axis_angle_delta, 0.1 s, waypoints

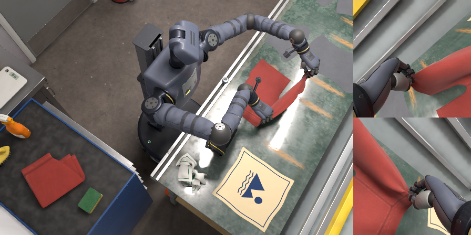R 513 108 94, 21 0 -98, 98 -2 21, 0, tips 17 48 121, 22 61 127, 5 57 125, -12 50 122, -28 52 109. L 584 407 165, 21 -4 -98, -96 20 -22, 0, tips 14 -51 119, 22 -59 126, 3 -58 125, -12 -52 122, -28 -55 109. Base. Camera 490 -644 1581, -22 31 -92, 84 55 -2

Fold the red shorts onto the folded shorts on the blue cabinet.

right position: -2.8 0.6 0.5; rotation: -0.29 -0.93 0.20 0.2; thumb: 0.3 3.0 -1.9; index: -0.3 -2.9 -1.3; middle: 0.0 -1.2 -0.6; ring: 0.0 0.0 0.0; little: 0.0 0.1 0.0
left position: -5.5 1.1 1.0; rotation: 0.06 0.91 -0.42 1.5; thumb: 0.7 -2.7 -1.7; index: -0.2 2.4 -1.1; middle: 0.2 1.0 -0.5; ring: 0.0 -0.1 0.0; little: 0.0 0.0 0.0
base: 0.1 0.0 0.0
